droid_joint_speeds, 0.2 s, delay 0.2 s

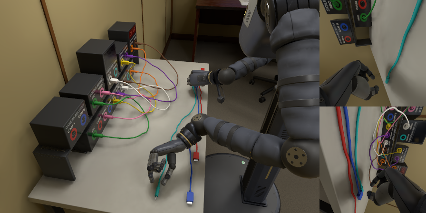R joints -29 12 -42 111 -75 -75 24, 282 -191 44, 19 -80 -57, 97 23 0, 5, tips 15 33 124, 16 61 125, 7 44 74, -10 40 66, -22 39 60. L joints -16 45 -35 112 -43 -81 43, 352 415 55, 5 82 -57, -100 0 -8, 10, tips 15 -29 124, 15 -64 125, 6 -44 74, -10 -40 66, -22 -39 60. Torso joints 800. Base. Camera 266 829 673, 15 -78 -61, -98 -18 0

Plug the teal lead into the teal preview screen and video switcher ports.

[0.11, 0.04, -0.09, -0.19, 0.04, -0.05, 0.17, 0.95, 0.000, 0.000, 0.000, 0.000, 0.000, 0.000, 0.000, 0.000, 0.000, 0.000, 0.000, 0.000, 0.000, 0.000, 0.000, -0.02, 0.02, 0.01, 0.02, 0.00, 0.00, 0.01, 0.90, 0.000, 0.000, 0.000, 0.000, 0.000, 0.000, 0.000, 0.000, 0.000, 0.000, 0.000, 0.000, 0.000, 0.000, 0.000, -0.003, 0.000, 0.000, 0.00]
